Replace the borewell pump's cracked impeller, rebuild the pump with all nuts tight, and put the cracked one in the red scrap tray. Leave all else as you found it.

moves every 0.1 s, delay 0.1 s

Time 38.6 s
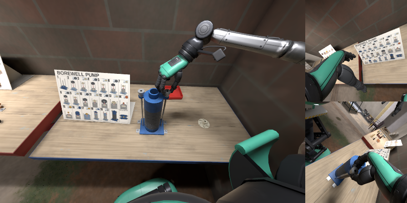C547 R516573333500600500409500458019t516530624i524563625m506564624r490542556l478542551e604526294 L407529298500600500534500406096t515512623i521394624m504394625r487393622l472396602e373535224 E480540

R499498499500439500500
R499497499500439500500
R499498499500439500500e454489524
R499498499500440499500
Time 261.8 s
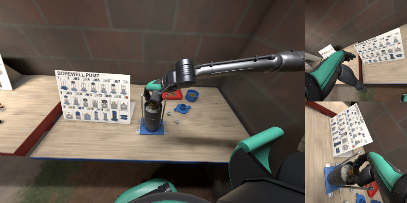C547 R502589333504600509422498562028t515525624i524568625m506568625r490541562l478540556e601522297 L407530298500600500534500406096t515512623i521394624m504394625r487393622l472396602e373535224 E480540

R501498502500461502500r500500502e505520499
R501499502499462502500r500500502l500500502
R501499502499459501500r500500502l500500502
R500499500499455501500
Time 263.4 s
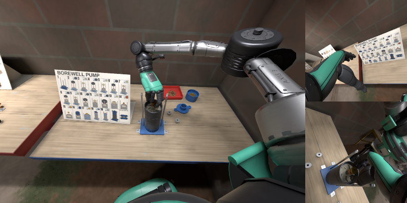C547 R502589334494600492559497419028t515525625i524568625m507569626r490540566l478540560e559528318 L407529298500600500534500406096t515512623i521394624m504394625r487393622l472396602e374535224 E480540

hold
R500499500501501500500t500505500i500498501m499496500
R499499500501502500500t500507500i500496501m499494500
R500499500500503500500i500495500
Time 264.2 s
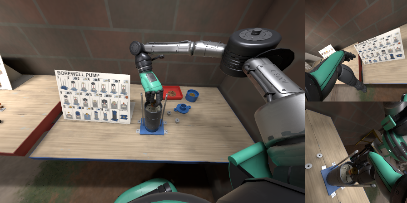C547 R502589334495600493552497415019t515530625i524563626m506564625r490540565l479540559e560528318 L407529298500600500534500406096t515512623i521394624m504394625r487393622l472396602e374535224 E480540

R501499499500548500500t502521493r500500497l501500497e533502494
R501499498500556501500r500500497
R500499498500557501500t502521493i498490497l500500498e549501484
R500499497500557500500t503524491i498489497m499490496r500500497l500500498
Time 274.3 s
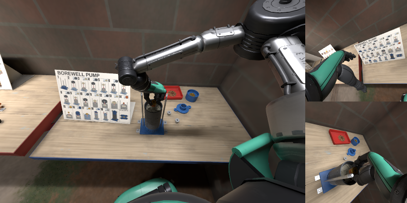C547 R502590334507600495583497556016t515531623i524562625m505562625r490543556l478542551e557513315 L407529298500600500534500406096t515512623i521394624m504394625r487393622l472396602e374536225 E480540

R502499501499543499500e482497499
R502500500499537499500e480488495
R501500500500527499500e480481491
R501499500500514499500
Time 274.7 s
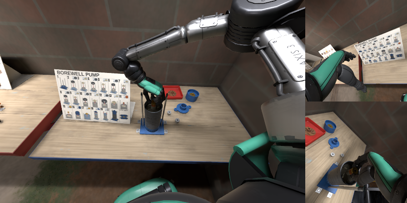C547 R502590333502600491600497494016t514530623i524562625m505562625r490543556l478542551e547509314 L407529298500600500534499406096t515512623i521394624m504394625r487393622l472396602e374535225 E480540

hold
hold
Rt506524491m500489495
R501499500500499500500t503512497i499495499m500494498
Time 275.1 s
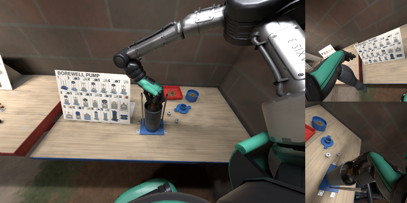C547 R502590334502600491598497482016t514530623i524562625m505562625r490543556l478542551e544506312 L407530298500600500534500406096t515512623i521394624m504394625r487393622l472396602e374536225 E480540

R501498500500496500500t501500500i500501500m500499500
R501498500500487500500t500499500m500501500e498493496
R500499500500476500500t500499500i500502500m500502500
R500499499500462500500t500499500i500502500m500502500
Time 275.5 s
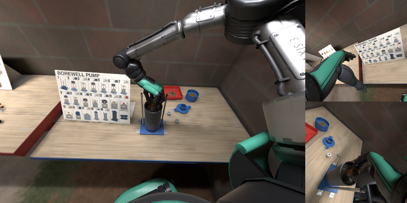C547 R502589334503600492600497495021t514527624i524563625m505563625r490543556l478542551e544504311 L407529298500600500534499406096t515512623i521394624m504394625r487393622l472396602e374536225 E480540

R500499499500451500500t500499500i500503500m500503500
R501499500500445500500i500502500m500504500e518483491
R501500499500444500500i500501500e530493496
R500500499500444501500e543507501
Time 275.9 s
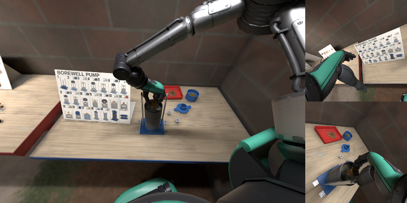C547 R502589334508600494585496552024t514526624i524566625m505566625r490543556l478542551e549499309 L407529298501600500534500406096t515512623i521394624m504394625r487393622l472396602e374535225 E480540

R499500499500445501500t500500499e555518503
R499500498500445501500m501501500r500499502l500499501e562526500
R499500498500445501500t501500500i500501500e568536495
R500500498500445501500r500498506l501498505e570538486
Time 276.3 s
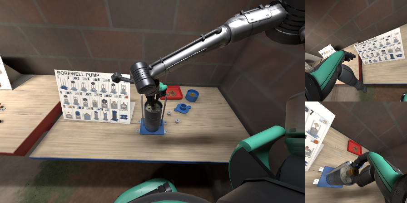C547 R502589333510599502513497599026t514526623i524566625m506567625r490542557l478541551e576509308 L407529298501600500534500406096t515512623i521394624m504394625r487393622l472396602e374536225 E480540

R500500499500445502500r500499504l500500504e568540477
R500500499500446502500i499501501m500501500l501499503
R501500500500450502500r500500502l500500502
R500499500501466502500l500500503
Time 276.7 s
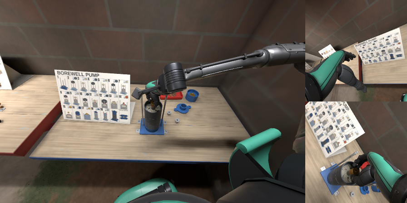C547 R502589333507600507447497585027t515526624i524568625m506568625r490541561l478540556e595520301 L407529298500600500534500406096t515512623i521394624m504394625r487393622l472396602e374536225 E480540

R500499501501485502500t500499501r500500502
Rr500500502
Rl501500501
Rt500502500i500497500m500499500r500499502l501499501
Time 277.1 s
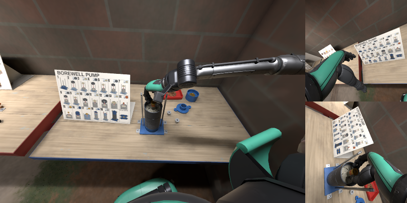C547 R502589333503599510424496564028t515525624i523568626m506568625r490541564l478540558e601524296 L407529298500600500534500406096t515512623i521394624m504394625r487393622l472396602e374536225 E480540

R501500500499501500500t500506500i500493500m500495500
R500500500499502500500
R500500500500503500500t500501499i500495499m500495500
R500500500500503500500t500502499m500499500e498505502
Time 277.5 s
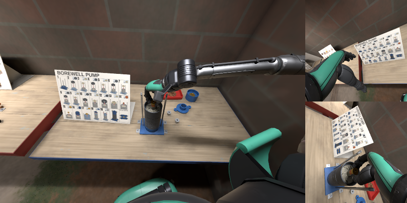C547 R502589333503600509425496565021t515527625i523563626m506565625r490540565l479539559e601524297 L407529298500600500534500406096t515512623i521394624m504394625r487393622l472396602e374536225 E480540

R500500500500507500500t501508498i500496499m500498499
R500500500500514500500t502513497i499495499m500496498r500501498l500500498
R500500500500529499500t502514497i499494499m500495498r500500497l501500497
R500501501499545499500t501510498i499496499e463484526
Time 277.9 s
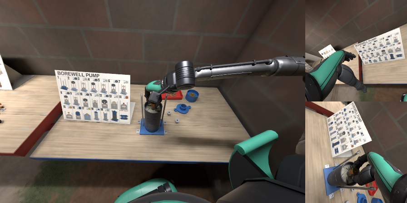C547 R502590333504600509432496574019t515528624i524561626m506564625r490540565l479539559e600525298 L407530298500600500534500406096t515512623i521394624m504394625r487393622l472396602e374536225 E480540

R500501502500555499500i499495498r500500497l501501497
R502501503500558498500t503509498m500493497r500500497
R503501503500558498500t504511497l500500498e440487525
R503500502500557499500t506513497i499494498m499493497r499500497l500500498e442490518
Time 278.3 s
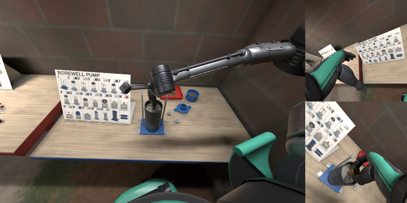C547 R502590334509600502507497600018t512529624i524561625m507564625r491540561l479540555e576518312 L407529298500600500534500406096t515512623i521394624m504394625r487393622l472396602e374536225 E480540

R502499501501557499500i498493498l500500498e449494513
R501500501500557498500t507514496r500501498l500501498e452491507
R501500501500557498500t508514497m500495499r500501498e454482500
R502500501500557499500t507514496m500496499l500501499e463483497
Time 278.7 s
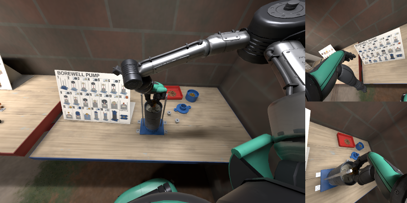C547 R502590334508600496571497571017t512529624i524561626m506563624r490540558l479540553e560515315 L407529298500600500534500406096t515512623i521394624m504394625r487393622l472396602e374536225 E480540

R502499500500550500500e476492498
R501499500500540500500t508514496r500501499l500501499e485497499
R501500498499533499500e487496498
R502500498499528500500e483483492
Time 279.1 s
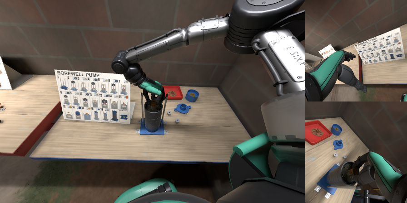C547 R502589334504600492600496508017t515530624i524561626m506564625r490541557l478541552e549511314 L407529298500600500534499406096t515512623i521394624m504394625r487393622l472396602e374536225 E480540

R501500498500517500500m500494498r499502499e487482491
hold
hold
Rt502513497m500493497
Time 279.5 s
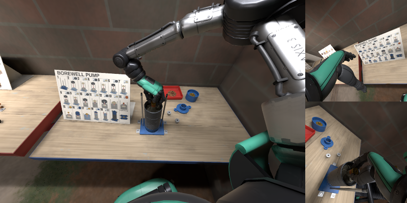C547 R502590334503600491598496481017t517530624i524560625m506564625r490543556l478542551e544506312 L407529298500600500534499406096t515512623i521394624m504394625r487393622l472396602e374536225 E480540

Rt501508498i499496499m500496498
R500499498499498501500t500502500i500499500m500499500
Rt500499500i500501500m500501500
R500500498500500501500t500499500i500502500m500501500
R500500498500501500500t500498500m500502500
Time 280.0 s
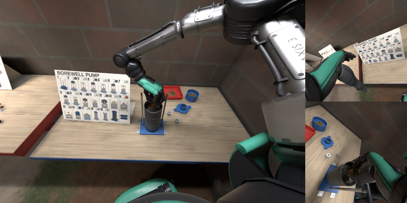C547 R502589334502600491598496482020t516528625i524561626m507565625r490543556l478542551e544506312 L407529298500600500534499406096t515512623i521394624m504394625r487393622l472396602e374536225 E480540

R500500499500499500500t500498500i499502500m500503500
R500496499t500493500i500509500m500507500r500499502l500499501
R500485500500498501500t499488500i500517499m500511500r501496503l500499503
R500471500t499485500i500518499m500515500r500499505e505486493
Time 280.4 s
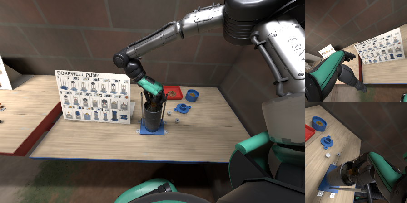C547 R502589334502600491598496482027t516525625i524566626m507569625r490543556l478541551e544506312 L407529298500600500534500406096t515512623i521394624m504394625r487393622l472396602e374536225 E480540

R500457500t499483500i499517500m500516500r500499504l501499505e505480489
R506453504500497500500t500483500i499515500m500517500r500501505
R522466518500486500500t500483500i500516500m500517500l500500503
R539486531500476500500t500483498i500515500m500517500r500500503l500500502
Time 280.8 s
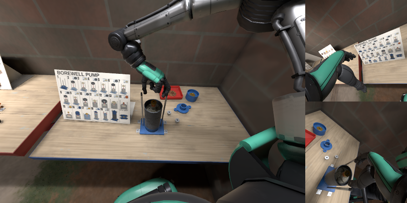C547 R503573334502600491599497485069t515505625i523589626m507589626r490541562l478540556e547498308 L407529298500600500534500406096t515512623i521394624m504394625r487393622l472396602e374535225 E480540

R550505540500471500500i500510499e540499496
R554516544500470501500i500506499r500500502
R554523544500469501500r500499501l501500501e554520499
R552526543501468501500e561538501
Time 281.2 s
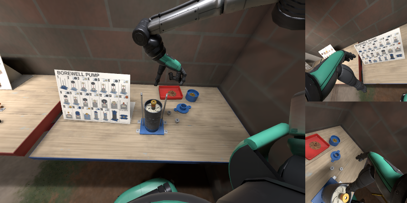C547 R524573352504600492596498527096t515488623i524606624m507606626r490541565l478540558e569500306 L407529298500600500534500406096t515512623i521394624m504394625r487393622l472396602e374536225 E480540

R551528543501468501500l500499501e563549497
R552530543501468501500e559551490
R552532543502468501500e554552483
R551532542502469501500e545546480
